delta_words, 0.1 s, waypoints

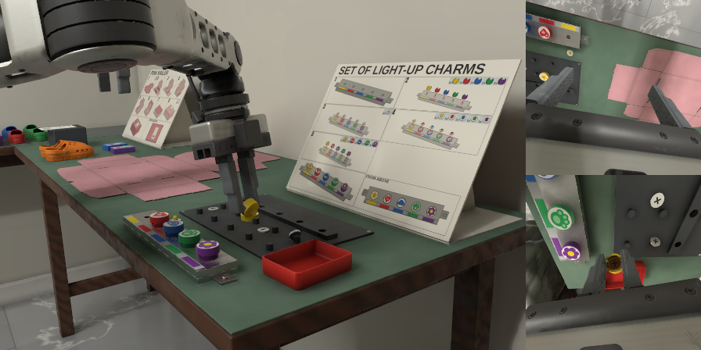R -34 193 680, 15 98 -14, 68 0 73, 22. L -281 30 937, 0 100 0, -55 0 84, 110. Base. Camera 1051, -1 22 98, 100 3 0

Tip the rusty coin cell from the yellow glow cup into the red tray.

R right 16 down 5 near 13 tipnear 4 ccw 1 tipright 4 close 22 L right 0 B500500500
